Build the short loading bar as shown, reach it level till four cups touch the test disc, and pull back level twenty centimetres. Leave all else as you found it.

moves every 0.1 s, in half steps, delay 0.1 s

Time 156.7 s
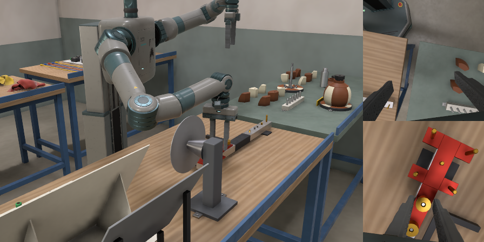C519 R536647587500600500407500538050e466593540 L564569747500600500531500595128e536532822

hold
R498488499
R498472499
R498450499
R496430499500498500500e516462492
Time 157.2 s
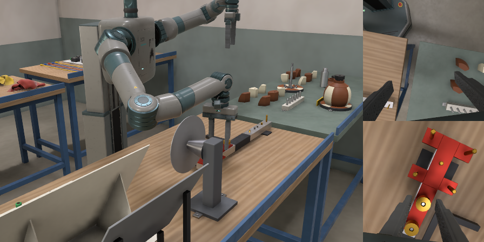C519 R536645587500600500407500538049e466592540 L564569747500600500531500595128e536532822

R478424483500490500479e495444476
R448434456500474500500
R414458428500458500500
R391480408500448500500
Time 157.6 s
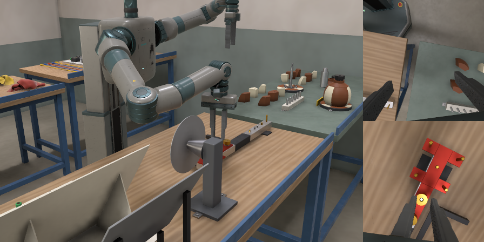C519 R533634584501600500405501532028e465584536 L564570747500600500532500595128e536532822

R380496397502442501500
R377502395500440503500
R377504395499438502500
R377504397499438502500
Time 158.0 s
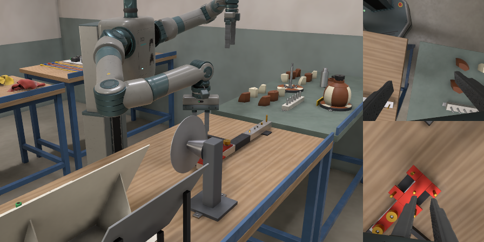C519 R514632568501600500400501500028e440575527 L564569747500600500532500595128e536532822

R375504396500438500500
R377502397500438500500
R375502396500438500500
R378502396500438500500
